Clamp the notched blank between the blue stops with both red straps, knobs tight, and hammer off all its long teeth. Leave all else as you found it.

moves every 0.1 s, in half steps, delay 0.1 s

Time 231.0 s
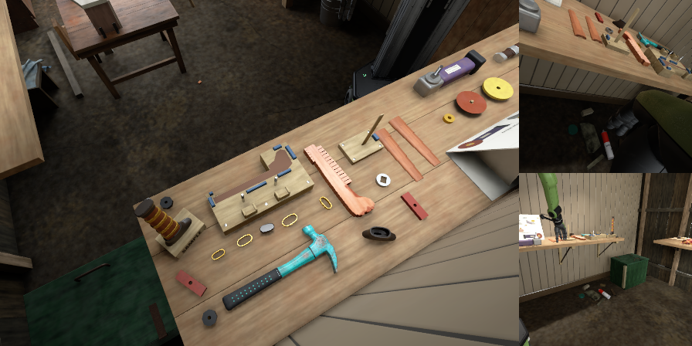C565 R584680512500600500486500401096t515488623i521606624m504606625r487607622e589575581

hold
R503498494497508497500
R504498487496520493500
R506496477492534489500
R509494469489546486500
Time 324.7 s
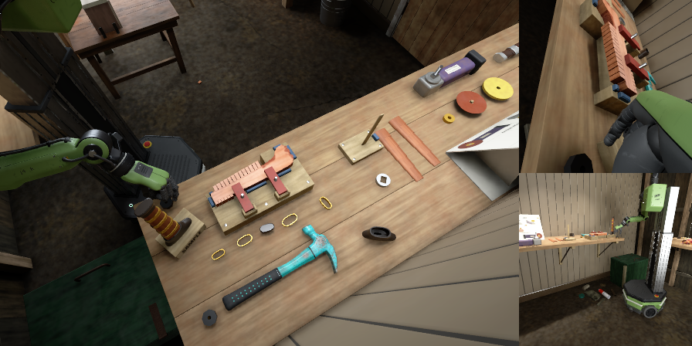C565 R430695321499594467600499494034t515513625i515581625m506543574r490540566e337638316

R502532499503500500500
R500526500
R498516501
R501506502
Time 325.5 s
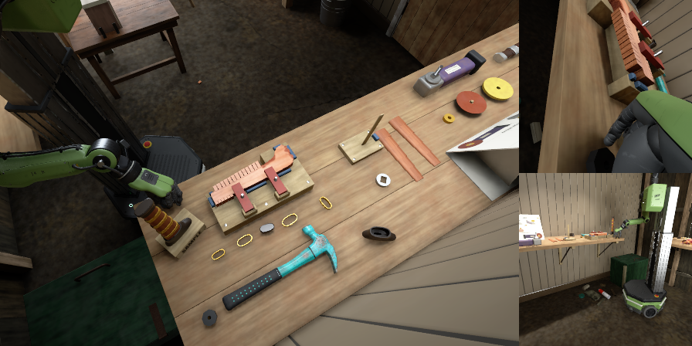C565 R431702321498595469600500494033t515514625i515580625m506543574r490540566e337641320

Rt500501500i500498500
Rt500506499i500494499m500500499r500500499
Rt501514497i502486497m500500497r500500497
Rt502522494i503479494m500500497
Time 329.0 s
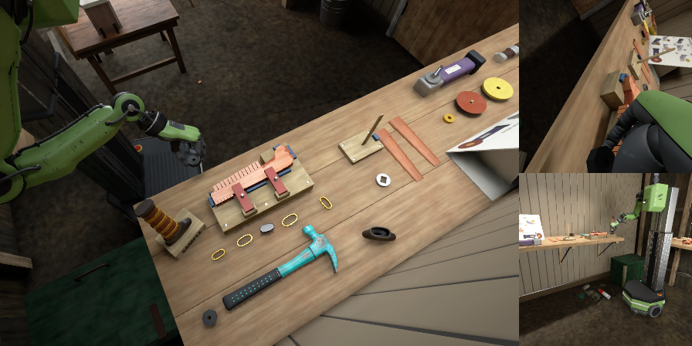C565 R456682351515588455592505539017t516525624i515569625m506545563r490543556e378632311

B500500548
B500500534
B500500518
R500498498
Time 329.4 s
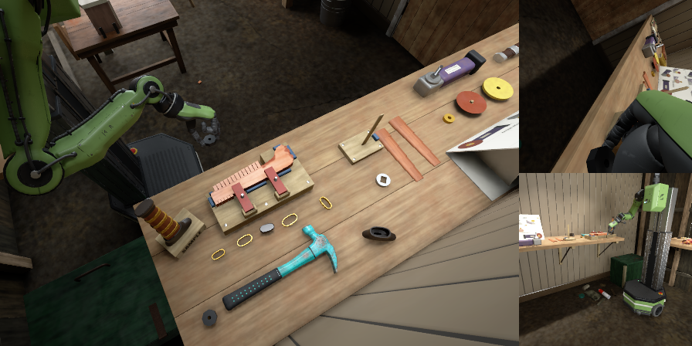C565 R463682364520588457587505550017t516525624i515569625m506545563r490543556e388632314

hold
R498500498
hold
R500500500
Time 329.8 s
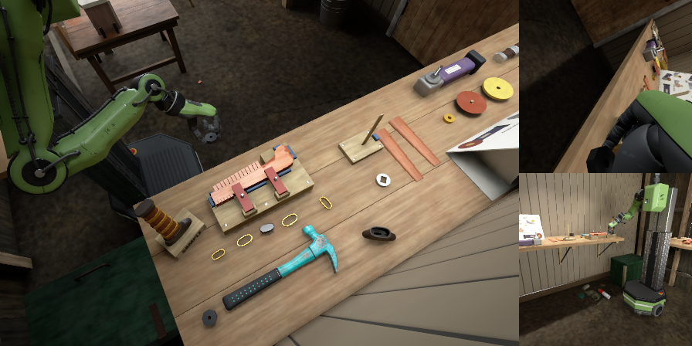C565 R463682365521588457586504551017t516525624i515569625m506545563r490543556e389631313

hold
hold
R503498497500502500500
R518496488500512498500t501521494
R536492477501526496500
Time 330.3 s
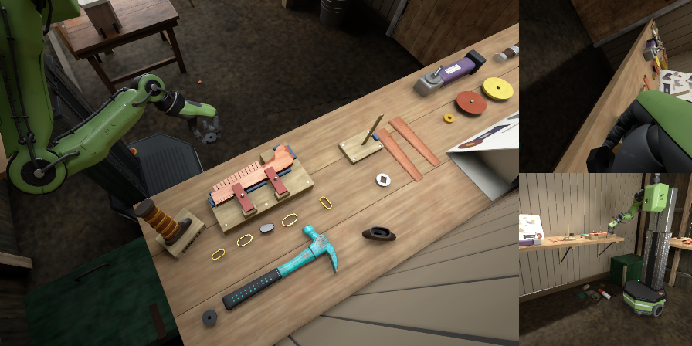C565 R464682364520588457586504550017t516525624i515569625m506545563r490543556e389631313

R557484462503542493500
R571478453504552491500
R579474449504558489500
R579472449506560488500
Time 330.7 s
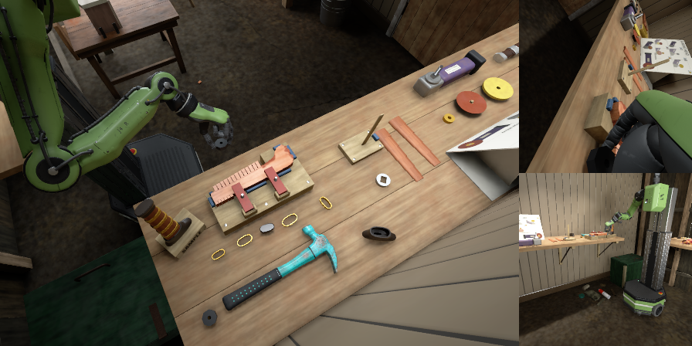C565 R476678356511588454598499520017t515525624i515569625m506545563r490543556e399635318

R579472449508560490500
R580472447508560490500
R586476445508560492500
R588478443511560495500
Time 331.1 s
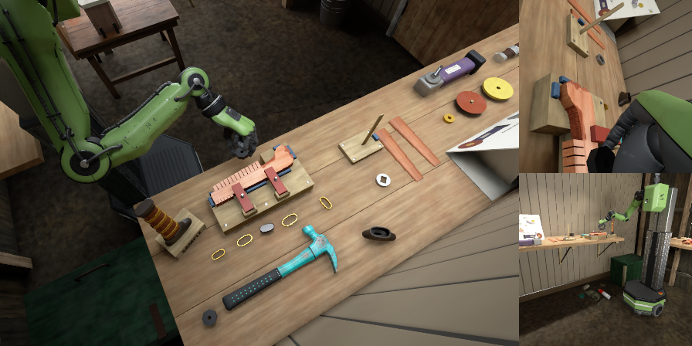C565 R492673345497591458597492477017t515525624i515569625m506545563r490543556e414640327

R586480445514558497500
R577482452515554501500
R557484464515544501500
R538488479511532502500
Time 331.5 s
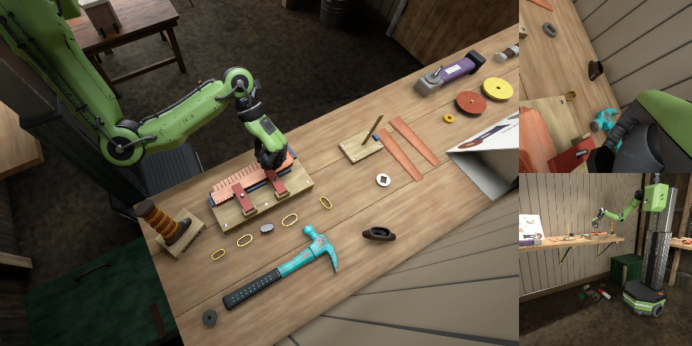C565 R508670336482594471579496439017t515525624i515569625m506545563r490543556e431639338

R518492490506516501500
R505496495502506500500
hold
hold
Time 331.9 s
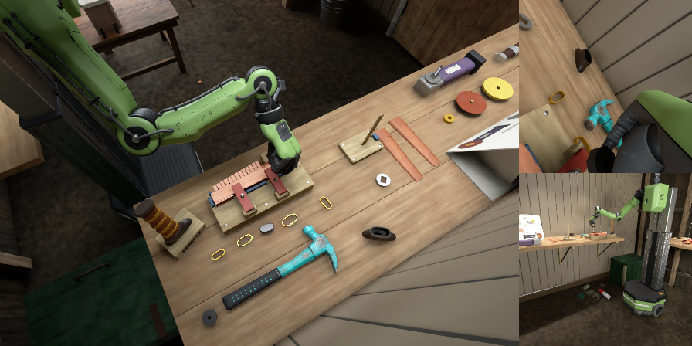C565 R512669334479595477572499430017t515525624i515569625m506545563r490543556e435637340

R499520494500498498500
R497538488500496498500
R495544489500496500500
R497536495500494500500
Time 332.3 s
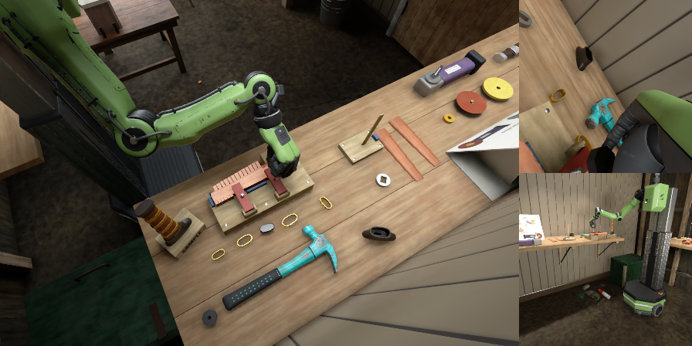C565 R512674332480595477573498432017t515525624i515569625m506545563r490543556e432639339

R498526498500494500500
R500518500500494500500
R500510502
hold
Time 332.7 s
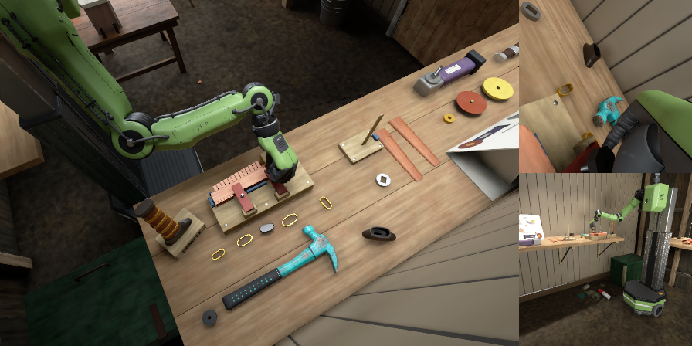C565 R511679332481595476575499434017t515525624i515569625m506545563r490543556e431640339

hold
hold
R500504500500498500500t502525492i503475491
R500508500t504536486i506465485
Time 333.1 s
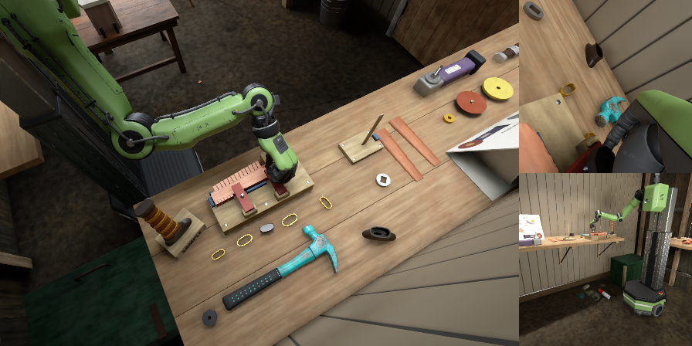C565 R511680332481595476576499435017t515525624i515569625m506545563r490543556e430640339

R498508500500498500500t504537485i507464484
R500506500502502498500t504538485i507463484
R501502496508528492500t504536485i507465484
R500500492514554489500t503527491i505473491
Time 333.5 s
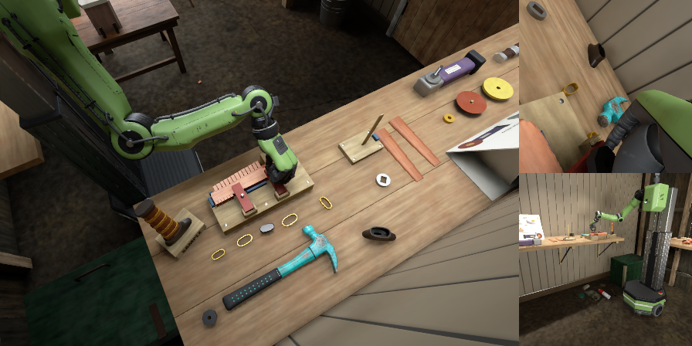C565 R511681332482595476576499435017t515525624i515568625m506545563r490543556e430640339

R500500492510544491500t501510498i501491498
R501500496503518497500t501500500i499501500
Rt501499500i498503500
Rt501498500i499504500
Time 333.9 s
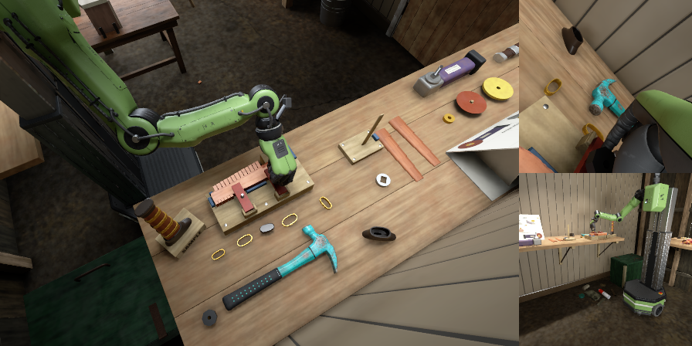C565 R512681332482598488557500418020t514522625i515569625m506545563r490543556e433639341

Rt501498500i500505500
Rt501496499m500499505r500498504
R500500500m500498507r500497506
Rt500498500m500498508r500498508
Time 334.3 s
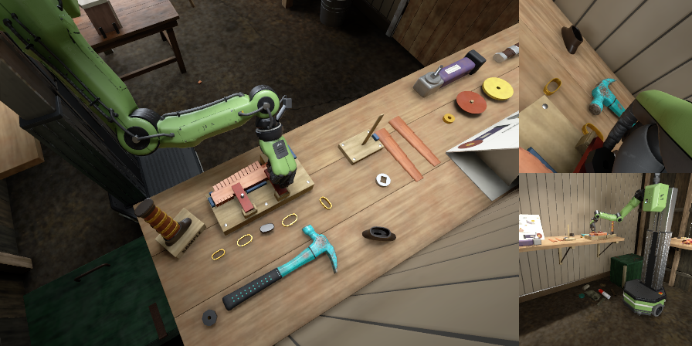C565 R512681331482598488557500418025t515520624i514574625m506545564r490542556e433639341

Rm500500506
R501500504t500501500m500500504r500500504
R504498519505502495500t500501500
R506498534506502490500
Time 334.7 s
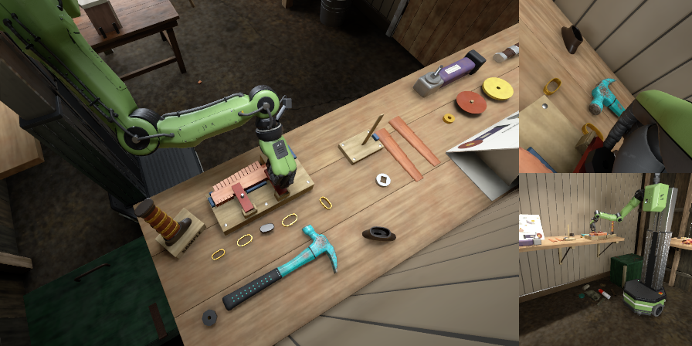C565 R512681332482598488557500418026t515518624i515575625m506543573r490540565e433640342

R497498523503500495500
R486500503498500502500m500501501
R479500490495500507500i501496500
R475502487494500510500i501494500
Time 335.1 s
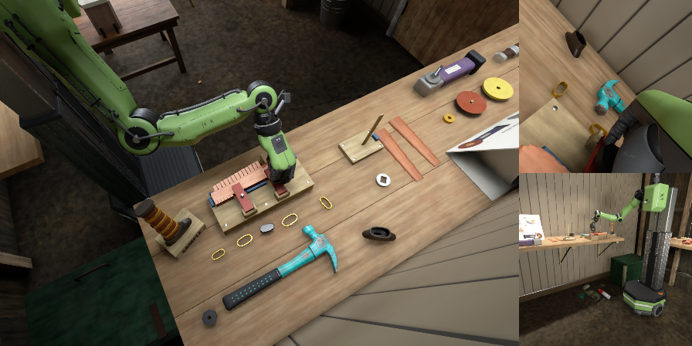C565 R512681335485598490556500417028t515518624i515579625m506543574r490540566e433641342

R468502493494500510500
R467502497495500507500i500492500
R477500491495500507500i500490499
R493500479495500507500i501490499
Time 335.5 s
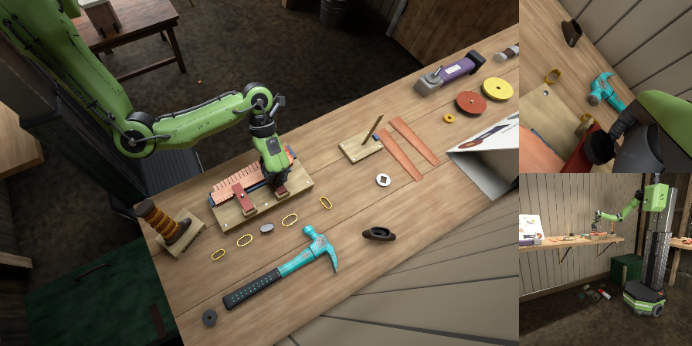C565 R505681333479597486556500417028t515518624i515579626m506544574r490540566e430641339

R520500469i501493499
R537500465500500500500i500501500
R537500481503500495500i499504500
R529498502505500493500
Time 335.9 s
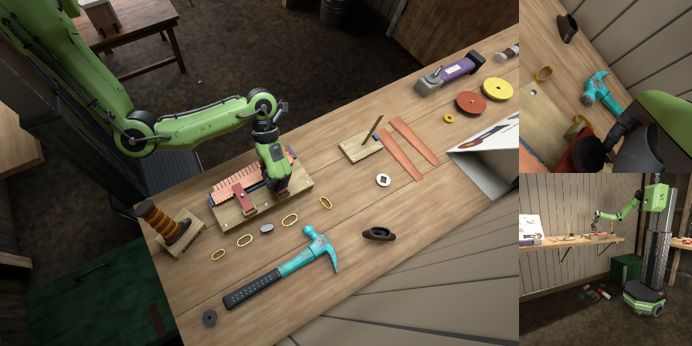C565 R510681327477596485556500417025t515518624i516572625m506544574r490540566e434638340

R524498515506500490500
R526498515506500490500t505505500
R530498507504500491500t507508500
R533498503504500491500t508511500
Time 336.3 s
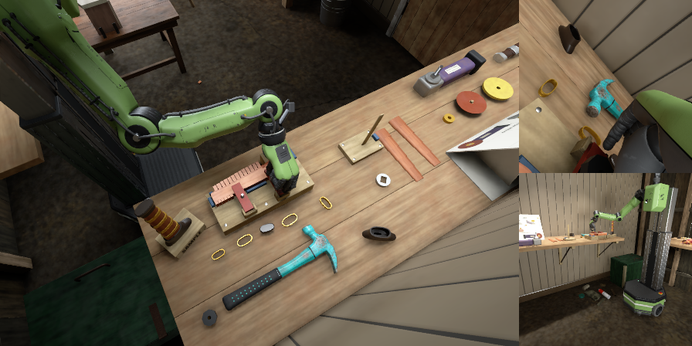C565 R514681329482598488557500417035t510509624i515575625m506544574r490540566e436638342

R525498509505500493500t507515499
R506500519505502493500t503516499
R480500531t501512499
R459500536500500500500t498501500
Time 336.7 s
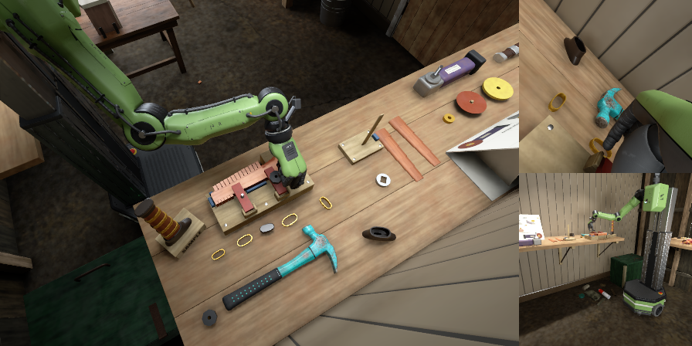C565 R518681332488599492556500417021t518523624i515575625m506544574r490540566e435639343

R460498521497500505500t497495500
R471500500495500507500t497494501
R476502487494500510500t498496500
R474502485494500510500t499498500i499495500
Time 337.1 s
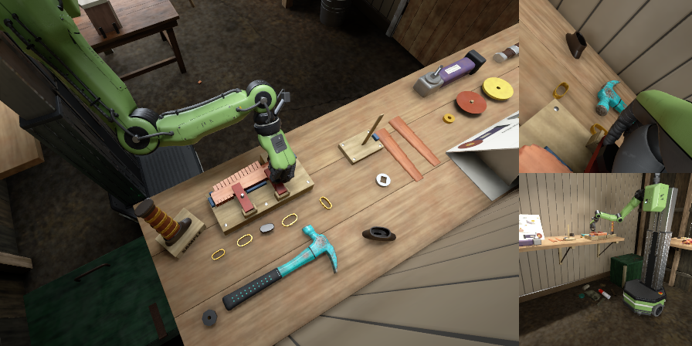C565 R511681335485598489557500418027t516520624i516580625m506544574r490540566e432641342

R467502491496502509500
R467500497495502507500i500492500
R479500490495500507500i501491500
R495500479495500507500i501491500
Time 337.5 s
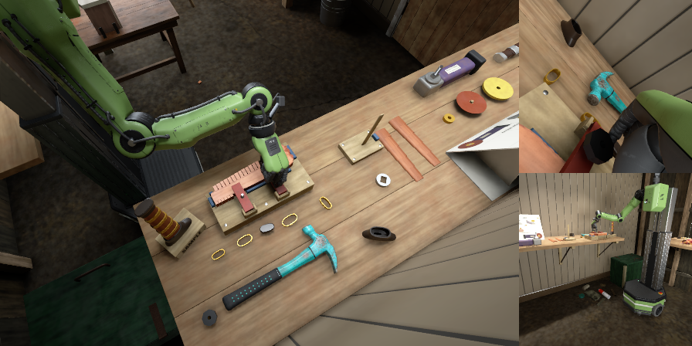C565 R505681333480597486556500417028t515519624i514579626m506544574r490540566e429641339

R519500467i501493499
R539500464500500500500i500501500
R539500481503500497500i500503500
R530498504505500493500
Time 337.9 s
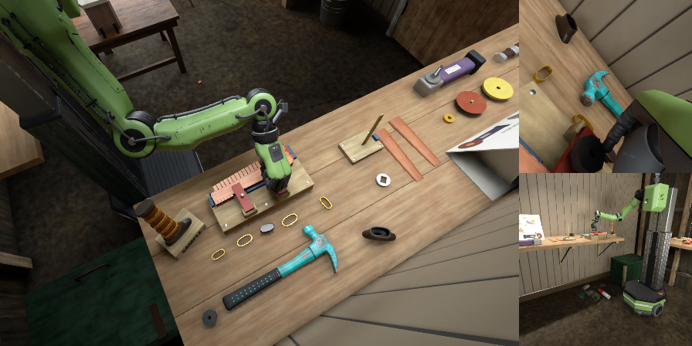C565 R510681327477596485556500417026t515518624i515572625m506544574r490540566e434638340

R524498515504500491500i499502500
R526496515506500490500t506505500
R530498507504500491500t507508500i500501500
R533498503504500491500t508512500
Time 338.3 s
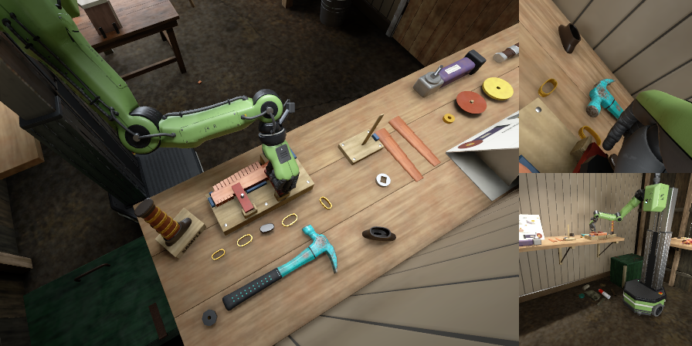C565 R514681329482598489556500417035t511509624i515575625m506544574r490540566e436638343

R525498509505500493500t507515500
R510500518505500493500t504516499
R502500516t501511499
Rt498501500
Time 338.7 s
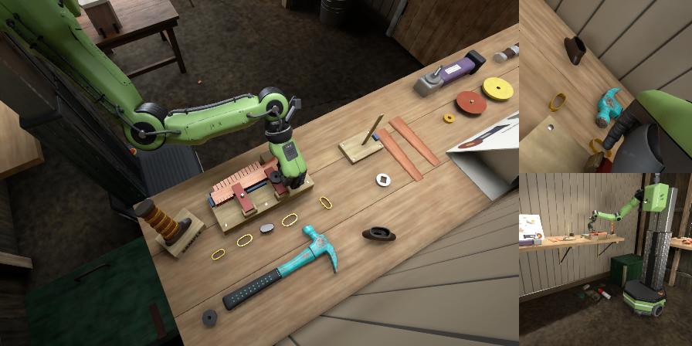C565 R519681332487599491557500418022t519523624i515575625m506544574r490540566e437638344

Rt497495500
Rt497494500
Rt498496500
hold
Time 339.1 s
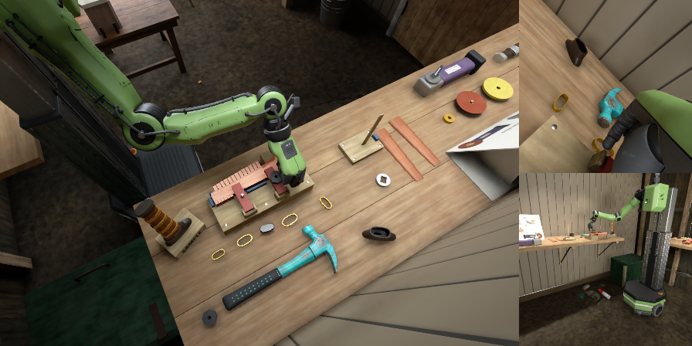C565 R518681332488599492557500418024t516520624i515575625m506544574r490540566e437638344

R488500509
R467500526
R459500526498500502500
R464500506495500507500
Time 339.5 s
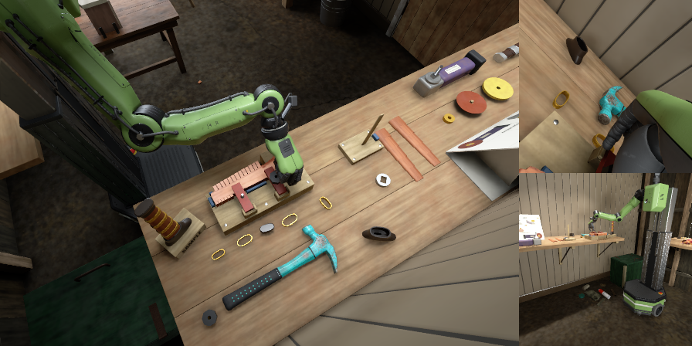C565 R514681336488599491557500418026t515519624i515575625m506544574r490540566e433641343

R475500491496500509500
R476502485494502510500i499497500
R473500490494502510500i499494499
R466500495i499493499
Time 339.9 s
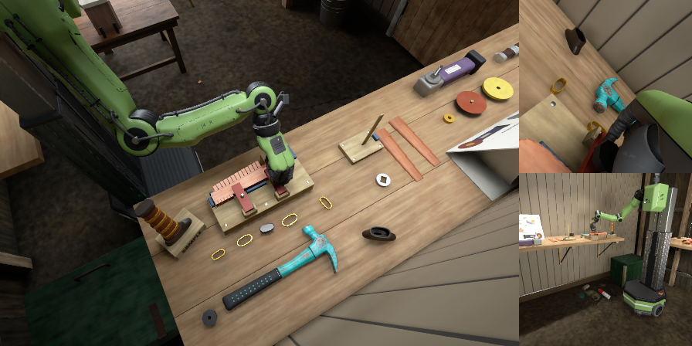C565 R509681334483598488557500418029t515519624i515581626m506544574r490540566e431641341

R472500494495500507500i500491499
R484500483495500507500i500490499
R508500473495500507500i500491500
R531500464498500502500i500498500
